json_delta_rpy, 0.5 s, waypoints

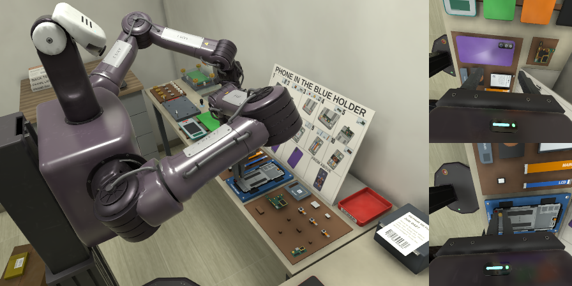R 421 18 43, 0 0 -100, 100 0 0, 8. L 527 223 96, 0 0 -100, 100 0 0, 81. Base. Camera 75 -651 723, 31 75 -58, 88 -45 -11

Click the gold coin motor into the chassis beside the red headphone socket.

{"right": {"position": {"x": 0.4, "y": 0.7, "z": -5.3}, "rotation": {"roll": 0.1, "pitch": 0.0, "yaw": 0.0}, "grip": 0.07}, "left": {"position": {"x": -0.1, "y": -0.2, "z": 0.0}}, "base": {"forward": 0.1, "left": -0.1, "turn_left": 0.0}}
